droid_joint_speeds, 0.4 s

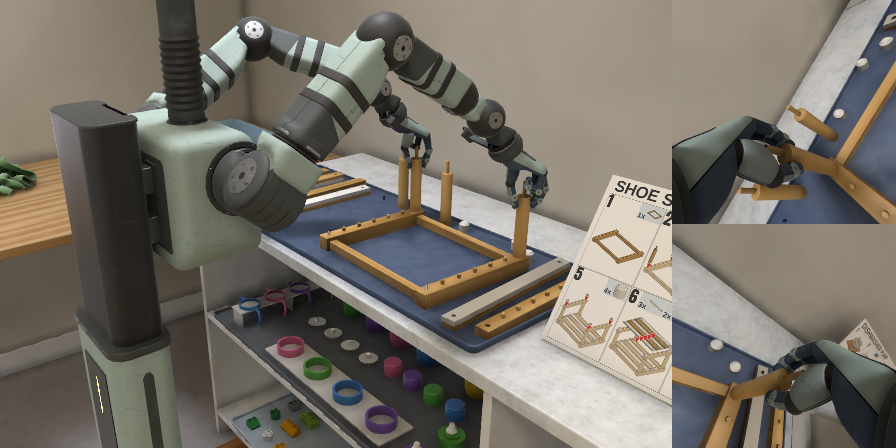R joints 139 6 6 88 22 -15 10, 624 -270 156, 0 0 -100, 91 -41 0, 22, tips 9 21 104, 21 56 105, 6 56 106, -9 36 47. L joints 128 6 39 77 32 -13 -24, 639 55 157, 1 1 -100, -97 26 -1, 18, tips 13 -24 104, 20 -56 106, 5 -54 105, -9 -36 47. Torso joints 676. Base. Camera -428 -1072 634, 55 75 -38, 80 -60 -2

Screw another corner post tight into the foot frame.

[0.00, 0.01, 0.00, 0.01, -0.02, 0.01, -0.02, 0.60, 0.003, -0.017, 0.000, 0.001, 0.013, 0.000, 0.000, 0.015, -0.001, 0.000, -0.002, 0.011, -0.03, 0.11, -0.05, -0.02, -0.30, -0.14, -0.39, 0.96, 0.003, -0.007, -0.007, 0.001, 0.004, -0.003, -0.002, 0.005, -0.004, 0.000, 0.000, 0.000, 0.000, 0.000, 0.000, 0.002]
